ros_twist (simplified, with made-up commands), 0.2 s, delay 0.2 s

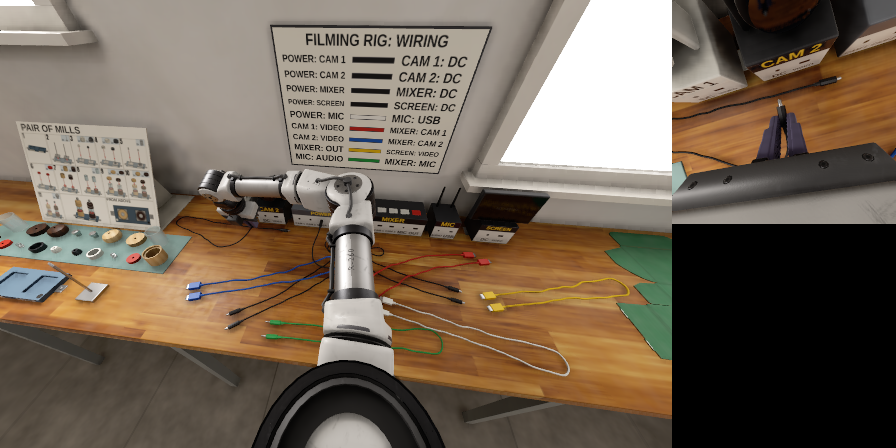R 765 360 924, 36 -4 -93, -8 -100 1, 10. Base. Camera 251 10 1460, 71 8 -70, 12 -99 0

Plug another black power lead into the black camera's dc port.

twist: {linear: {x: 0.018, y: -0.002, z: -0.021}, angular: {x: 0.00, y: 0.00, z: 0.00}}
gripper: {position: 0.000}
cmd_vel: {linear: {x: 0.000, y: 0.000}, angular: {z: 0.00}}
